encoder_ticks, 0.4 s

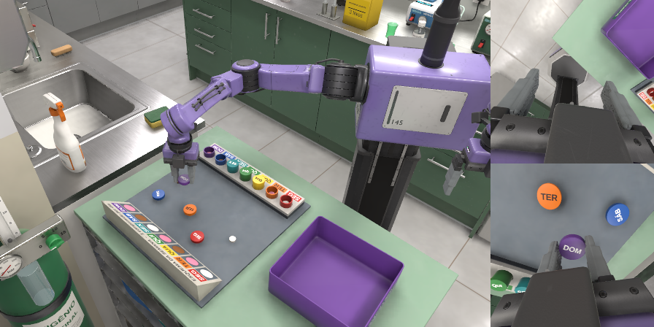R joints 120 105 66 86 -59 -117 16, 341 -665 978, 0 0 -100, 8 -100 0, 37. L joints 155 2 37 82 12 -95 65, 487 44 1206, 0 0 -100, 0 -100 0, 94. Torso joints 781. Base. Camera 1192 -340 1845, -73 -12 -67, -17 98 1
3415,3243,2803,3023,1377,720,2235,37,3811,2068,2466,2977,2187,970,2790,94,781,0,0,2048

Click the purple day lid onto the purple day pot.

3374,3500,2927,3242,1394,584,2185,29,3811,2068,2466,2978,2186,971,2790,94,781,0,0,2048
